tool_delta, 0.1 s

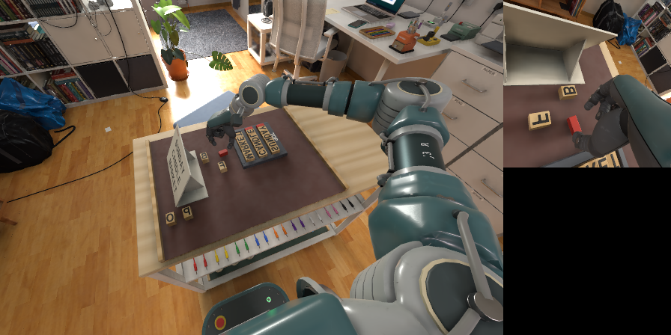R -99 483 443, -3 99 -10, -96 0 28, 22, tips 15 21 124, 15 74 125, 6 43 74, -10 41 65, -22 40 59. Base. Camera 549, 0 81 58, 100 0 0

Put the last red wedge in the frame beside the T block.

R501500501503495461501t500500500i500499500m500500500r500499501l500500500 B500500500
